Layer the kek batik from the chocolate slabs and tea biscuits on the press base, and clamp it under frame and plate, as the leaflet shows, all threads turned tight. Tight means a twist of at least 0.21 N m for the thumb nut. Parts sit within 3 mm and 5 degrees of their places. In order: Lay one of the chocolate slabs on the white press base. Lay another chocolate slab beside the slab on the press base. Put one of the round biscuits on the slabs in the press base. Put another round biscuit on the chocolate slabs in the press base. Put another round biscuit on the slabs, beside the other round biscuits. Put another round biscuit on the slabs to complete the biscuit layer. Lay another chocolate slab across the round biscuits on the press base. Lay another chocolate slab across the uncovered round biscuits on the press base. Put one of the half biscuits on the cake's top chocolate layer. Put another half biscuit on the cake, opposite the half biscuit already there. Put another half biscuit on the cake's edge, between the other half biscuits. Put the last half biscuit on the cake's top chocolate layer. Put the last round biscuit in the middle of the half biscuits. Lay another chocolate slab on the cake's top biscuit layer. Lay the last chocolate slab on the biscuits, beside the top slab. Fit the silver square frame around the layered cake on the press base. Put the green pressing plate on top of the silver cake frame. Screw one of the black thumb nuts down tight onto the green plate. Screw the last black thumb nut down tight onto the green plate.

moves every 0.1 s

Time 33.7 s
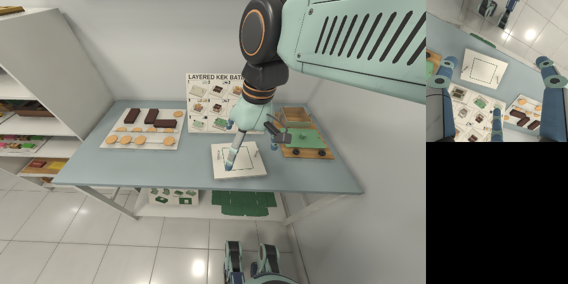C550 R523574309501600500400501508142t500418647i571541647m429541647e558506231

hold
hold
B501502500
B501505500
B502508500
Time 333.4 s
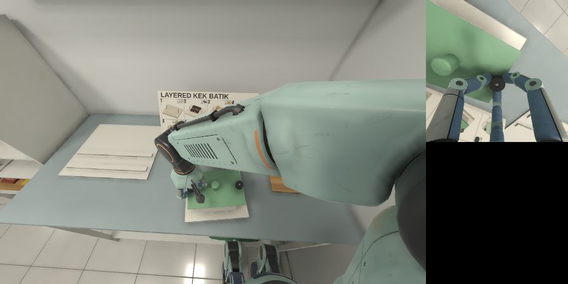C550 R482621299500600501400500510024t500481646i517509646m482510646e539512253

R500499500499559500500
R500499500499559500500
R500498500500558500500
R500498500500558499500
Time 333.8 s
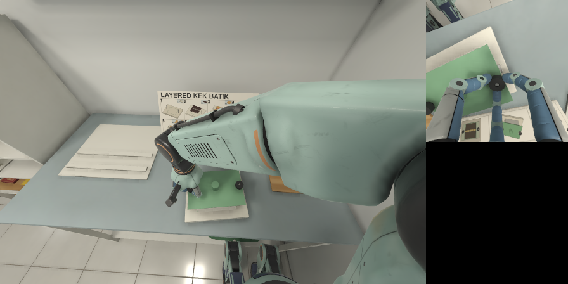C550 R482621299500600500444500583024t500481646i517509646m482510646e539512253

R500499500500559500500
R500498500500559500500
R501498500500559500500
R500498500500559500500
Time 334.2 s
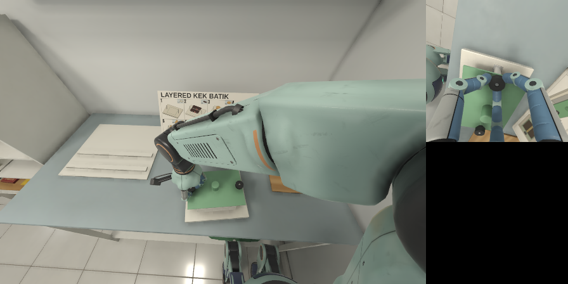C550 R482622299500600500517500599024t500480646i517509646m482510646e539512253

R500498500500559500500
R500498500500559500500
R501498500500559500500
R501498500500559499500
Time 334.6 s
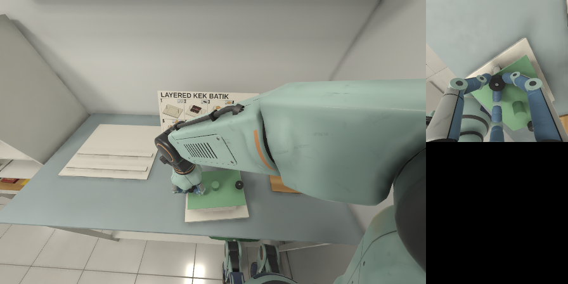C550 R482622299500600500587500549024t500480647i517509646m482510646e539512253

R500498500500558499500i487495494m510492495
R500498500500559500500
R501498499500554500500
R501498499500535500500
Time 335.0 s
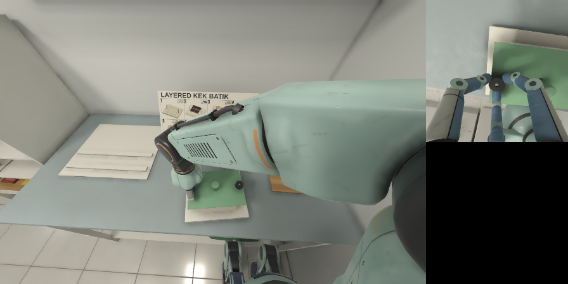C550 R482621299500600500592500461024t500480647i517510646m482510646e539512253

R500498499500513500500
hold
hold
R500498500500497500500t500508496i491496495m508495496
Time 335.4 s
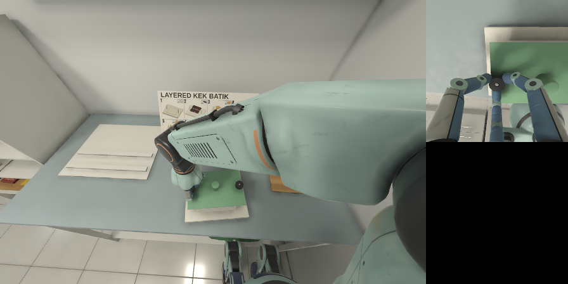C550 R482622299500600500590500457024t500480647i517510646m482510646e539512253

R500498500500491500500t500503499i497498499m503498499
R500498499500473500500t500499500i501500500m499500500
R501498499500455500500t500497500i503501500m498502500
R501498500500446500500t500496500i503501500m497502500
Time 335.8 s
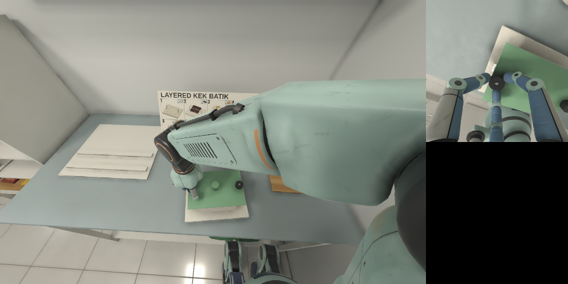C550 R482621299500600500600500504029t500477647i519512647m480511646e539512253

R500499500500444500500m498501500
R500500500500445500500
R500501500500445500500t500499500i501501500
R500501500500445501500m500501500
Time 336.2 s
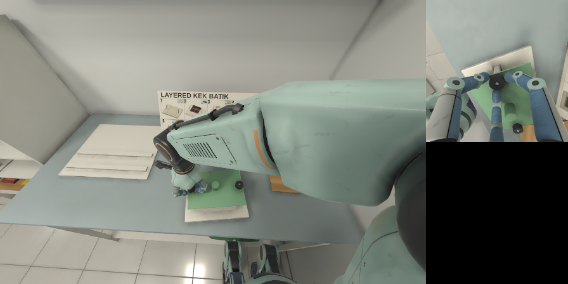C550 R482621299500600500564499576033t500475647i521512647m479511647e539512253

R500500500500444501500
R500499500500445500500
R500500500500444500500
R500500500500444500500
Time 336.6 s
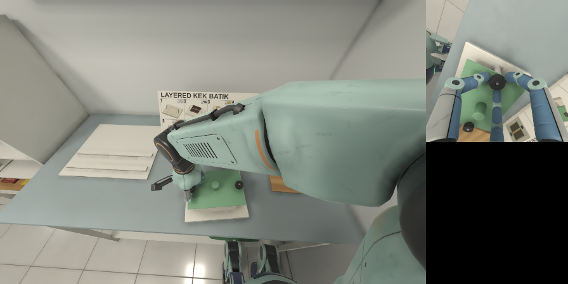C550 R482621299500600500497500600033t500475647i521513647m479512647e539512253

R500500500500445500500
R500500500500445500500
R500500500500445500500
R500500500500444501500
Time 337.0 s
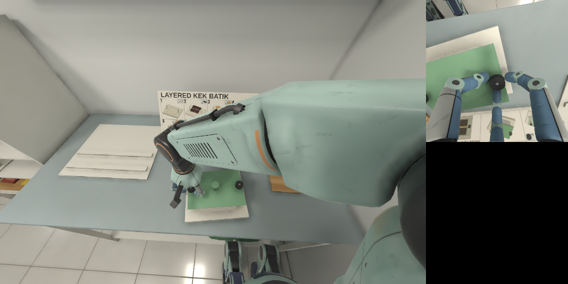C550 R482621299500600500418500557033t500475647i521513647m479512647e539512253

R500500500500444501500
R500500500500445500500
R500499500500445500500
R500500500500444500500
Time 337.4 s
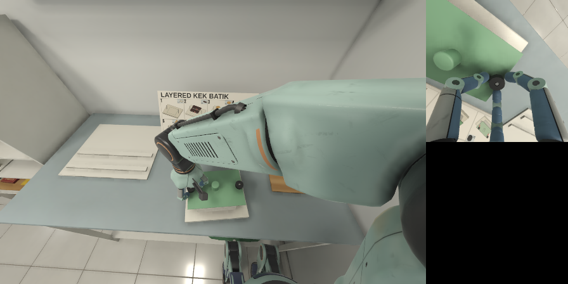C550 R482621299500600500402500478033t500475647i521513647m479512647e539512253

R500500500500444500500
R500500500500445500500
R500500500500445500500
R500500500500444501500
